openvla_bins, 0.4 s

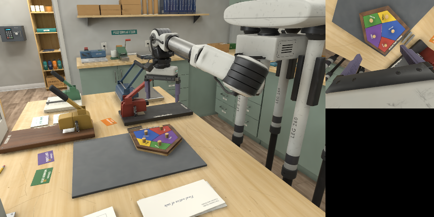R -1 -45 899, 1 93 36, -94 -11 33, 110. Base. Camera 477, -2 -93 -36

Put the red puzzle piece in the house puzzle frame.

done
